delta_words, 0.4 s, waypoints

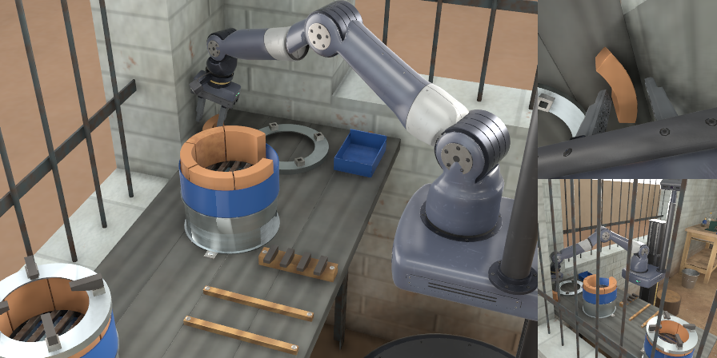R -168 986 1667, -23 97 9, -91 -24 33, 46. Base. Camera 1073, -1 57 82, 100 2 0

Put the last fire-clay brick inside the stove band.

R down 18 tipaway 0 B500500500
